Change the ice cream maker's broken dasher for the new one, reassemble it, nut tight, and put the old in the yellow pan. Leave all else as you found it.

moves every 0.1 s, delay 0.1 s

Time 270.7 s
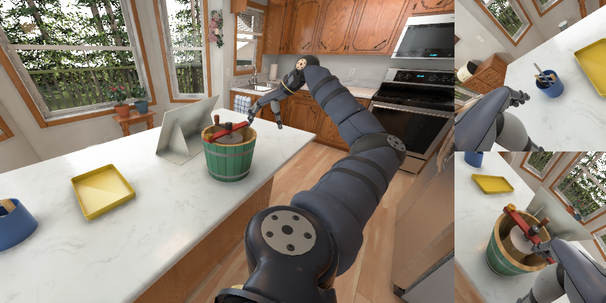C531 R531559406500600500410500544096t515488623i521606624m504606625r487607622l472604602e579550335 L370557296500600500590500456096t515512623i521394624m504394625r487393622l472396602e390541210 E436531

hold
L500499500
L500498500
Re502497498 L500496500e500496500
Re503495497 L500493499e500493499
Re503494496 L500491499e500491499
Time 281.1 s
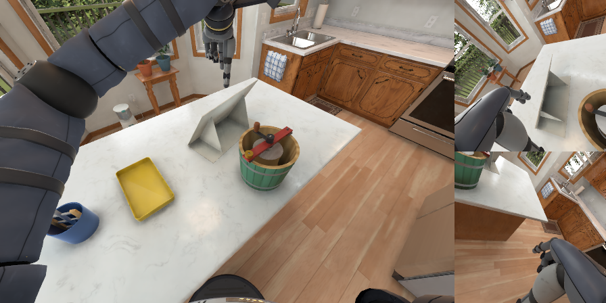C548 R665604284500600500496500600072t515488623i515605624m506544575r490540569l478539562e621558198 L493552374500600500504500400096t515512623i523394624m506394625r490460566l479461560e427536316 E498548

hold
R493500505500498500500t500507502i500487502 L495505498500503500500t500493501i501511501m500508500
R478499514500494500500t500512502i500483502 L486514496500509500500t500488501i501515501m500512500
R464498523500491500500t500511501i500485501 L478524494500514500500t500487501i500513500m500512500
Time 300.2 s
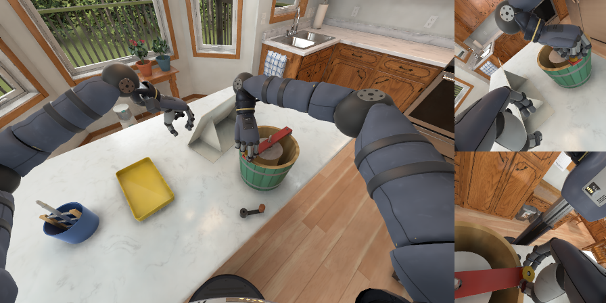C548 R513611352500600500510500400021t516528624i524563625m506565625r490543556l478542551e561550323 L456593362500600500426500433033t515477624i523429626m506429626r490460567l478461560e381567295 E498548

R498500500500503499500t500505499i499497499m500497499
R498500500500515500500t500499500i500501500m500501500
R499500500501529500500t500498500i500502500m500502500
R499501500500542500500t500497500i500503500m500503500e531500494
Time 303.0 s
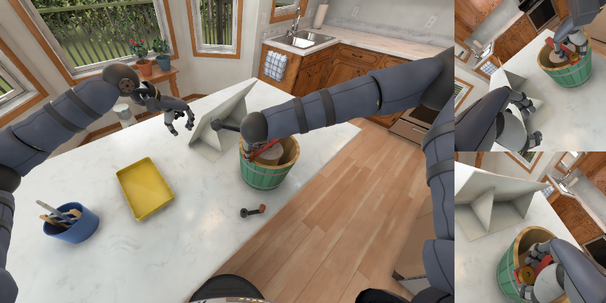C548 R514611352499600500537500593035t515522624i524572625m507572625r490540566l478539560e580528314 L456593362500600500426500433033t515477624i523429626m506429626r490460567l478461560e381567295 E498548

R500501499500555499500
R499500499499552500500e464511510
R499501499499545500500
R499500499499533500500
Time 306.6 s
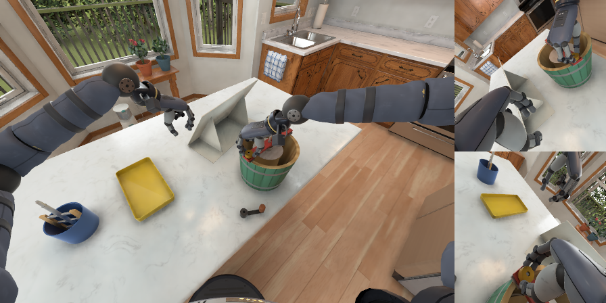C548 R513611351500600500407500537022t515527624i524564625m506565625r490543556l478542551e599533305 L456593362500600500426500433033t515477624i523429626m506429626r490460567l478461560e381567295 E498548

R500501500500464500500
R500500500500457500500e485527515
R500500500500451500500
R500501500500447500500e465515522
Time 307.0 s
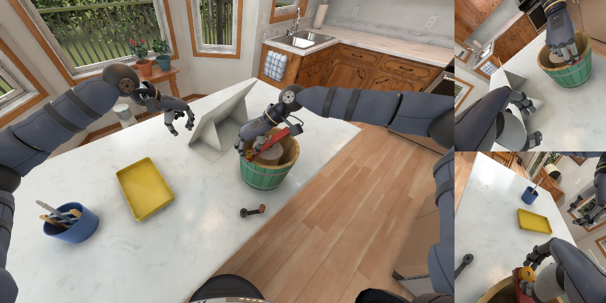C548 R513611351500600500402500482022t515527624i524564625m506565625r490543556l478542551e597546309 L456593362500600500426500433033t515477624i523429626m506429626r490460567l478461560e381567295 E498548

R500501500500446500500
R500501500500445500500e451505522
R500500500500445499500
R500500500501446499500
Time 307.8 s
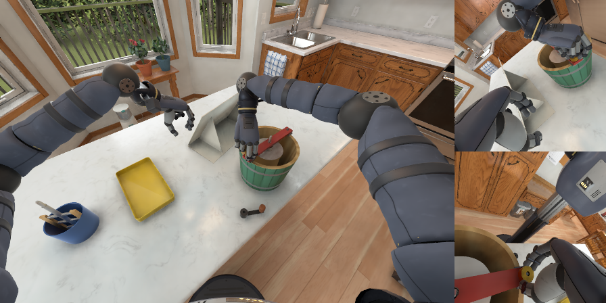C548 R514611351499600499501499400022t515527624i524564625m506564625r490543556l478542551e564551322 L456594362500600500426500433033t515477624i523429626m506429626r490460567l478461560e381567295 E498548

hold
R500500500501500499500
Rt499512497i499494498m500495498
Rt500505499i499498499m500498499
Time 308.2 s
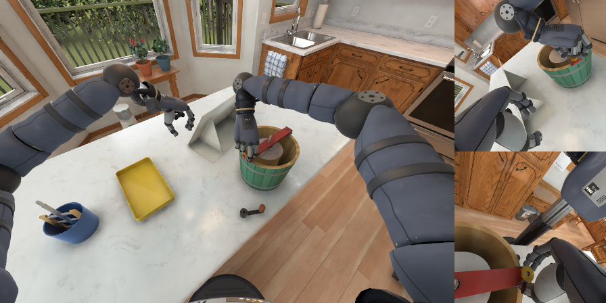C548 R513611351500600499509499400022t515527624i524564625m506564625r490543556l478542551e561551323 L456594362500600500426500433033t515477624i523429626m506429626r490460567l478461560e381567295 E498548

R500500500501502500500t500499500i500501500m500501500
R500500500500512500500t500498500i500502500m500502500
R500500500500525500500t500497500i500503500m500503500e516499497 Le500500500
R500501500500539500500t500496500i500504500m500504500
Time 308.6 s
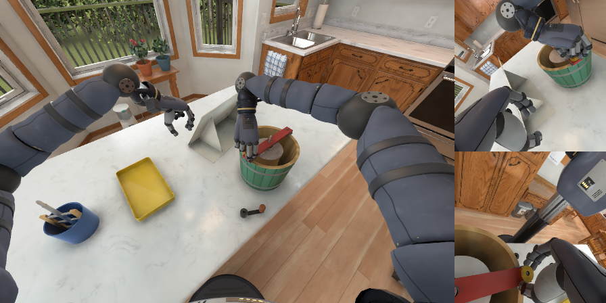C548 R513611351500600500497500400026t515525624i524566625m506566625r490543556l478542551e563552323 L456594362500600500426500433033t515477624i523429626m506429626r490460567l478461560e381567295 E498548

R501500500500549500500t500496500i500505500m500505500r500500503l500499501e541501490
R502500500500554500500t500498500r500499504l501497503
R502500500501556500500r500498507l501498505e550495481
R501499499501556501500l500499503
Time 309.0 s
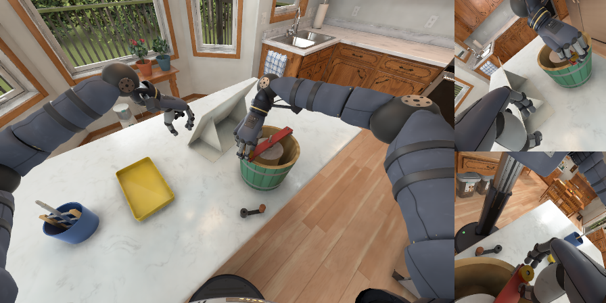C548 R513611352501600500431501427035t515522624i524571625m506571625r490542559l479539553e578551318 L456593362500600500426500433033t515477624i523429626m506429626r490460567l478461560e381567295 E498548

R500498499500555501500r500501503l500500502e543486476
R499499499500551501500r500500502l500500502
R499500499501546501500r500500502
R500500499501541501500r500499503e515472485
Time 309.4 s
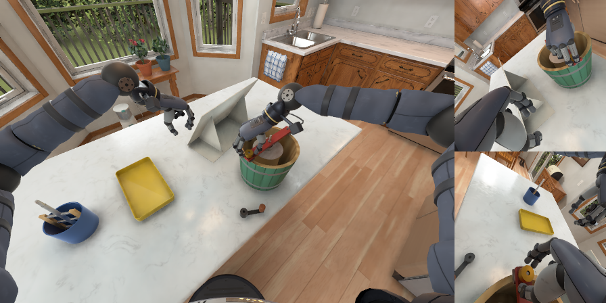C548 R513610352501600499400501497035t515522624i524572625m506572625r490541564l478539557e596545309 L456593362500600500426500433033t515477624i523429626m506429626r490460567l478461560e381566295 E498548

R500499500501533501500r500499501l501500502
R499499500500526500500r500499501e494464495
R499500499500523500500
R500499500500523500500l500500501
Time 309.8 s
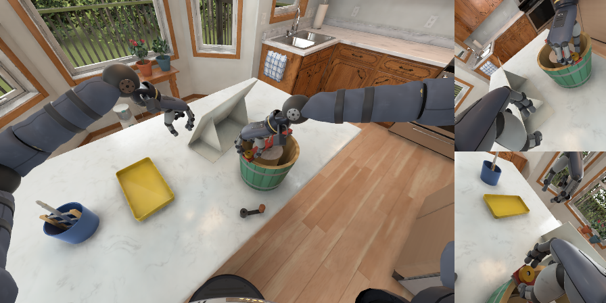C548 R513611352500600500410500543035t515522624i524572625m506572625r490540566l479539559e598533305 L456594362500600500426500433033t515477624i523429626m506429626r490460567l478461560e381567295 E498548

R500500499500523500500e488475498
R500500498500524500500e496494500
R500500499500524500500e505511502
R501500501500525500500e507521504
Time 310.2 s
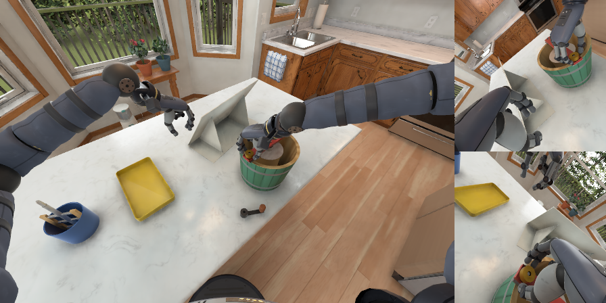C548 R514611351500600500429500571035t515522624i524572625m506572625r490540566l479539560e595524304 L456593362500600500426500433033t515477624i523429626m506429626r490460567l478461560e381567295 E498548

R501500501500527500500e505525506
R500500501500536500500e497527511
R499499501500548500500
R498500500500554500500
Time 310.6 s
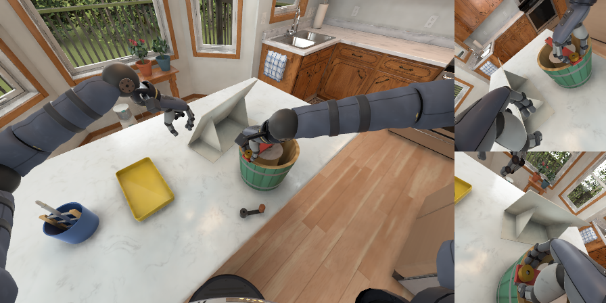C548 R514611351500600499471501596035t515522624i524572625m506572625r490540566l479539560e595533307 L456593362500600500426500433033t515477624i523429626m506429626r490460567l478461560e381567295 E498548

R498500500501555499500e455501524
R499500500500556499500
R499500500500556499500e451498518
R500501499499555499500
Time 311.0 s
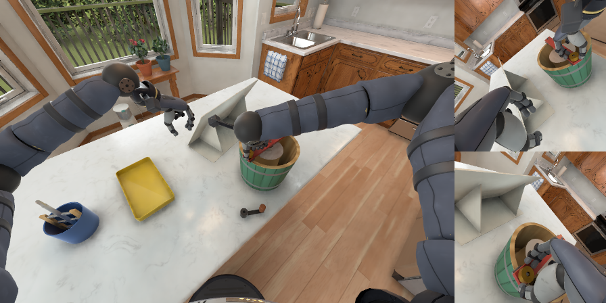C548 R514610352499600500541500591035t515522624i524572625m506572625r490540566l479539560e580536316 L456593362500600500426500433033t515477624i523429626m506429626r490460567l478461560e381567295 E498548

R500500499499554499500e459505511
R500501499499547499500e464500507
R500500500500537499500e474496503
R500499500500522500500
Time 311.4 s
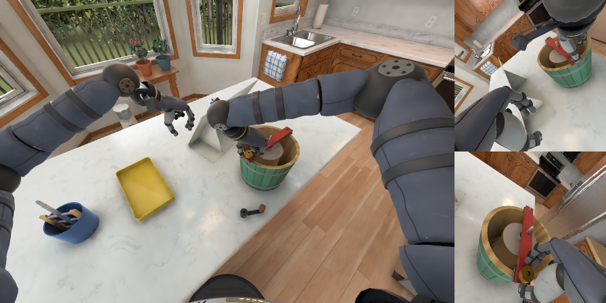C548 R514611351500600500595500530035t515522624i524572625m506572625r490540566l479539560e562537321 L456594362500600500426500433033t515477624i523429626m506429626r490460567l478461560e381567295 E498548

hold
R501500499
hold
R500500500500500500500t500504500i499497500m500497500
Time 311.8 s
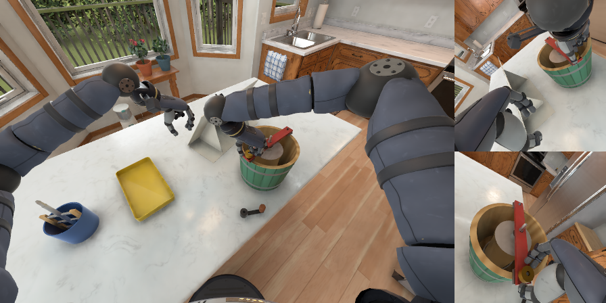C548 R514611351500600500598500518035t515522624i524572625m506572625r490540566l479539560e559537321 L456593362500600500426500433033t515477624i523429626m506429626r490460567l478461560e381567295 E498548

Rt500505500i499495500m500495500
Rt500505500
R500500499500499500500t500504500i500495500m500495500
Rt500504500i500495500m500495500
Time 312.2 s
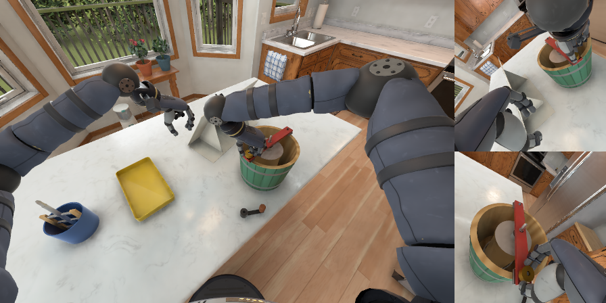C548 R514611352500600500598500518027t515526624i523568625m506568625r490540566l479539560e559537321 L456593362500600500426500433033t515477624i523429626m506429626r490460567l478461560e381567295 E498548

R501500500500499500500t499500500i501500500m500499500
R500500500500498500500t500506498i500499499m500498499r500500499l500500499
R500500500500497500500t501512497i499497499m500496498r500500497l500500497
R500500500500494500500t501516496i499494498m500494497l501500497
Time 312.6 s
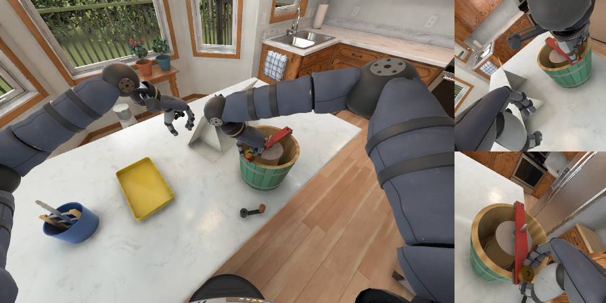C548 R513611351500600500598500520025t516527624i524566625m506566625r490540566l479539559e559537321 L456593362500600500426500433033t515477624i523429626m506429626r490460567l478461560e381567295 E498548

R500499500500484500500t500514496i499493498r500500497
R501499500500473500500m500493497r500500497l501501497
R501499500500461500500e521489494
R501499500500451500500r500500497
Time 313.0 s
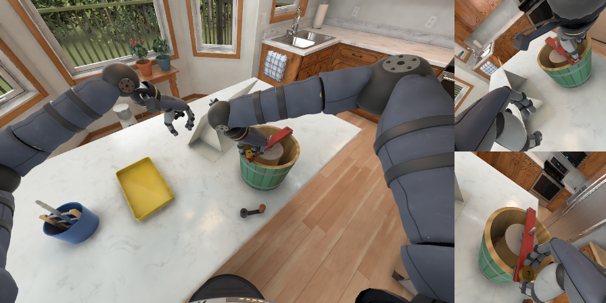C548 R514611351500600500587500548023t516528624i524565625m507566625r490540562l479540555e562535320 L456593362500600500426500433033t515477624i523429626m506429626r490460567l478461560e381567295 E498548

R501499499500446500500m499493498r500500497l500500498e539488487
R501500499500446501500
R500499500500446501500r500501497l500500498e546496481
R500499500500446500500
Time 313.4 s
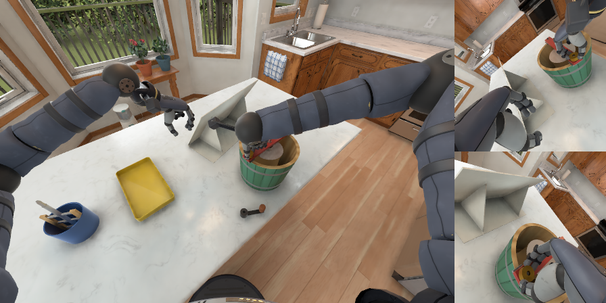C548 R514611351500600500536500593023t516528624i524565625m506566625r490540559l479540553e578531315 L456594362500600500426500433033t515477624i523429626m506429626r490460567l478461560e381567295 E498548

R500500499500447500500e541500478
R500500499500449501500r499501499l500501499
R500500499500457501500e518491485
R500500500499467501500
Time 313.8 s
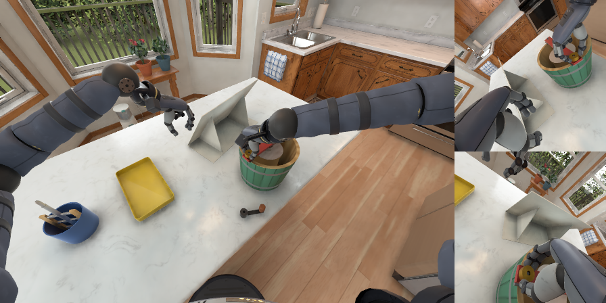C548 R513611351501600500452500588023t515528624i524566625m506566625r490541557l479541552e594530307 L456593362500600500426500433033t515477624i523429626m506429626r490460567l478461560e381567295 E498548

R500500500499473500500r500502499l500501499
R500500500500475501500
R500500500500475501500e508514499
R500500500500474500500
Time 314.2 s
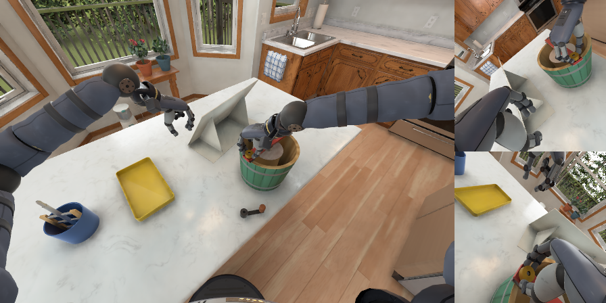C548 R514611351500600500421500561023t515528624i524565625m506566625r490543556l478542551e597527304 L456594362500600500426500433033t515477624i523429626m506429626r490460567l478461560e381567295 E498548

R500500500500472500500
R500500500500472500500
R500500500500468500500
R500500500500461500500
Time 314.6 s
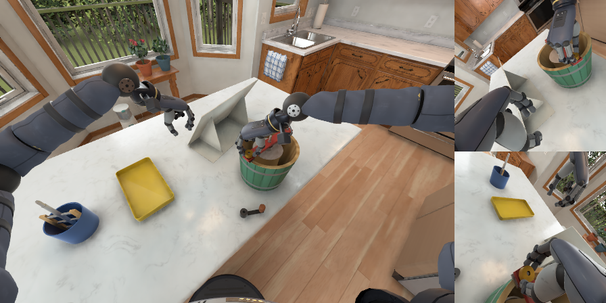C548 R514611351500600500403500525023t515528624i524565625m506566625r490543556l478542551e600538305 L456593362500600500426500433033t515477624i523429626m506429626r490460567l478461560e381567295 E498548

R500500500500455500500e482525516
R500500500500450500500
R500500500500447500500e462513523
R499500500500445500500
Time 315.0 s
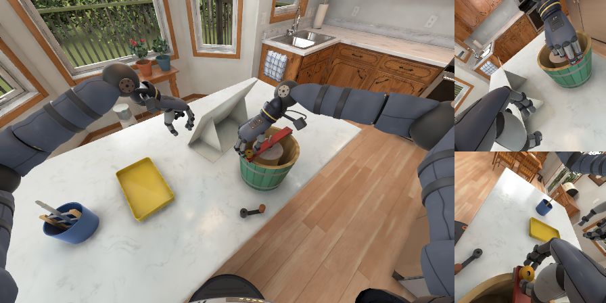C548 R514611351500600500409500458023t515528624i524565625m506566625r490543556l478542551e593550311 L456593362500600500426500433033t515477624i523429626m506429626r490460567l478461560e381567295 E498548

R499500500500445499500e450503521
R499500500500445499500
R499500500500447499500e453496512
R500500499501455499500
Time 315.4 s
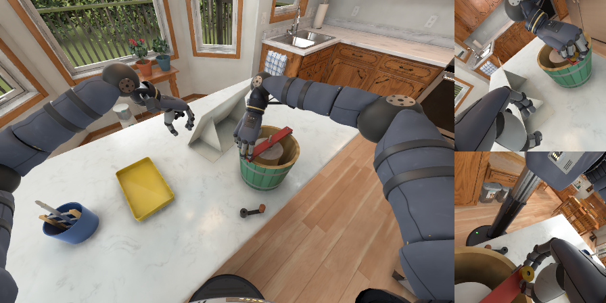C548 R513610351499600500459499409023t516528624i524565625m506565625r490543556l478542551e573552320 L456593362500600500426500433033t515477624i523429626m506429626r490460567l478461560e381567295 E498548

R500500499501466499500t498514497i499494499
R500500499501481499500
hold
hold
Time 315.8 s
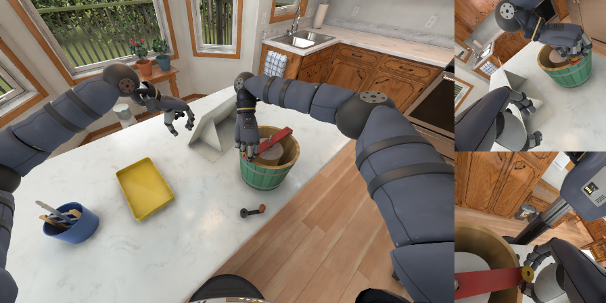C548 R514611351499600499508499400023t516527624i524565625m506565625r490543556l478542551e562551322 L456594362500600500426500433033t515477624i523429626m506429626r490460567l478461560e381567295 E498548

hold
Rt499510497i500496499m500496498
R499500500501503499500t500503500i500499500m500499500
R500500500501514499500t500499500i500501500m500501500
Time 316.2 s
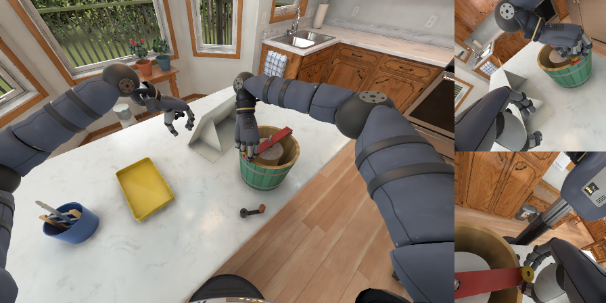C548 R513611351499600499509500400023t515527624i524565625m506565625r490543556l478542551e562551322 L456594362500600500426500433033t515477624i523429626m506429626r490460567l478461560e381567295 E498548

R500501500501528499500t500498500i499502500m500502500e520501496
R500501500500542499500t500497500i499503500m500504500
R501500500500551500500t500496500i500505500m500505500e543499489 Le500501500
R502500500501555500500m500504500r500499502l500499501
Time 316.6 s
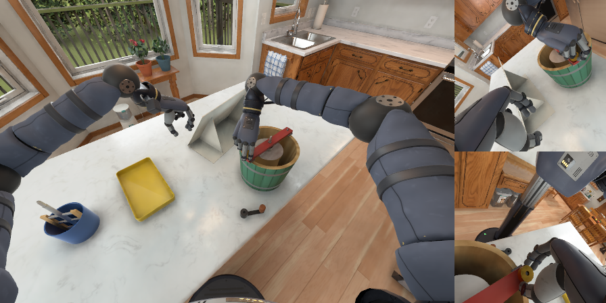C548 R513611351500600500471500404028t515524625i523567625m506567625r490543556l478542551e570553321 L456594362500600500426500433033t515477624i523429626m506429626r490460567l478461560e381567295 E498548

R502499500501556500500r500498506l501498505e550494480
R501499499501556501500r500498505l500498504
R500499499501555501500i500501500m501501500r500497505l501499506e542487476
R500499500501551501500r500498503
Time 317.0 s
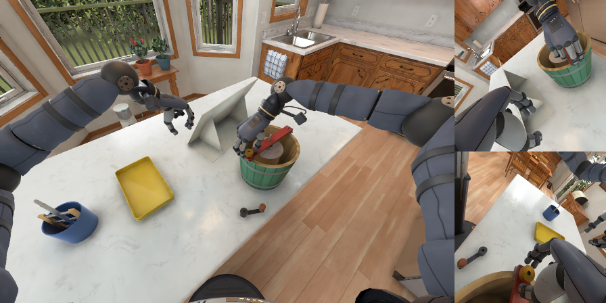C548 R513610351501600500406501465035t515521625i524571625m506571625r490541561l478540555e590549313 L456592362500600500426500433033t515477624i523429626m506429626r490460567l478461560e381566295 E498548

R500500500501547501500r500499503l501500504e522474482
R500500499501540501500l500500502e510466487
R500499499501532501500r500501502
R500500500500526500500t500501500
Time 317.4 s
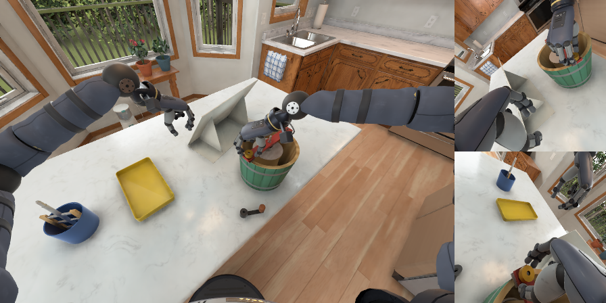C548 R514611352500600500404500529036t515521625i524572625m507572625r490539564l479539559e599539306 L456594362500600500426500433033t515477624i523429626m506429626r490460567l478461560e381567295 E498548

R499499500500524500500e489466497
R500500499500524500500e487470498
R500500499500525500500r500500501e495488499
R500500499500526500500e503507501
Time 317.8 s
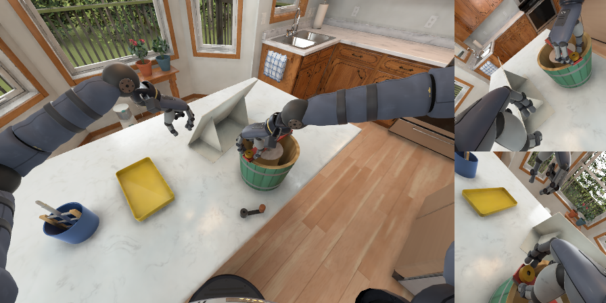C548 R514611351500600500421500561035t515522625i524572625m507572625r490540565l479539559e596526304 L456594362500600500426500433033t515477624i523429626m506429626r490460567l478461560e381567295 E498548

R500499500500527500500e505519504
R501499501500528500500e504525506
R500500501500537500500e498529511
R499500501500548500500
